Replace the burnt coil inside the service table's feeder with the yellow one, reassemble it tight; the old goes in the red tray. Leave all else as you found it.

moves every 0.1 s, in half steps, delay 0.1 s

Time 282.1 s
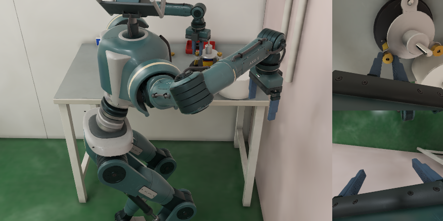C535 R566668492500600500471500596110e510622443 L532715679500600499585500447023e459662694

L503500504500602500500
L503500504500562500500
L503500504502522500500
hold
hold
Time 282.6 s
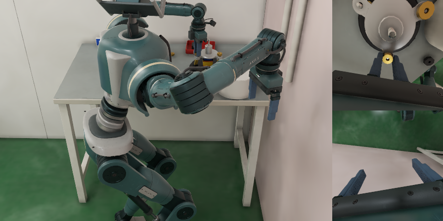C535 R566668492500600500471500596110e510622443 L532715679499600499531500405023e459662694

L500500500500500500500
hold
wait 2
L502500502502476498513
L503500504502448498500
L502500502500422500500
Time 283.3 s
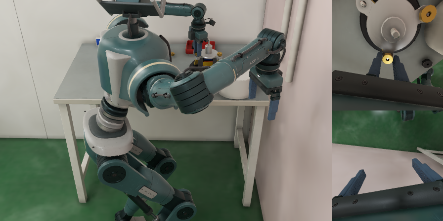C535 R566668493500600500471500596110e511622443 L533715679500600500542500409030e459662694

L500500500500400500500
L500500500500392500500
L500500500500392500500
L500500500500392500500e500494502
L500500500500390500500
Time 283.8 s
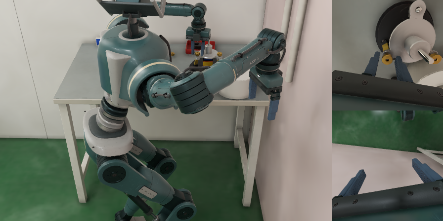C535 R566668493500600500471500596110e510622443 L533715679500600500598500481036e459662694

L500500500500390500500
L500502500500392500500
L500500500500390500500
L500500500500390500500
L498500500500392500500
